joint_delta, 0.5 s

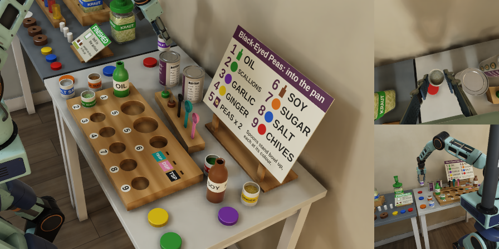R joints -45 55 -30 67 19 39 18, 699 321 134, 44 3 -90, 5 -100 -1, 45. Torso joints 352. Base. Camera 21 -940 951, 41 64 -65, 86 -50 5

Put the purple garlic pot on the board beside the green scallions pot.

R334348378739448490659496 B500500500
